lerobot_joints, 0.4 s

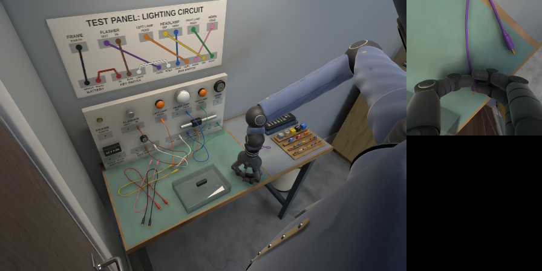R joints 86 60 -123 123 -59 -21 -55, 512 -360 1, 1 0 -100, -92 -38 -1, 0, tips 0 -12 157, 15 5 159, -15 12 159. Torso joints 869. Base. Camera 110 247 912, 57 -47 -68, -62 -79 3
{"j1.pos": 86.3, "j2.pos": 59.9, "j3.pos": -123.4, "j4.pos": 123.0, "j5.pos": -58.8, "j6.pos": -21.1, "j7.pos": -54.8, "grip.pos": 0, "thumb_x.pos": 0.0, "thumb_y.pos": -12.5, "thumb_z.pos": 157.0, "index_x.pos": 15.2, "index_y.pos": 4.7, "index_z.pos": 158.7, "middle_x.pos": -15.2, "middle_y.pos": 11.5, "middle_z.pos": 158.6, "t1.pos": 868.8, "forward.pos": 0.0, "left.pos": 0.0, "turn_left.pos": 0.0}

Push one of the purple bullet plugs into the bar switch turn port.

{"j1.pos": 86.9, "j2.pos": 60.3, "j3.pos": -122.9, "j4.pos": 123.5, "j5.pos": -59.4, "j6.pos": -20.7, "j7.pos": -54.0, "grip.pos": 0, "thumb_x.pos": 0.0, "thumb_y.pos": -11.7, "thumb_z.pos": 157.1, "index_x.pos": 15.2, "index_y.pos": 3.3, "index_z.pos": 158.3, "middle_x.pos": -15.2, "middle_y.pos": 9.1, "middle_z.pos": 158.2, "t1.pos": 868.5, "forward.pos": 0.0, "left.pos": 0.0, "turn_left.pos": 0.0}
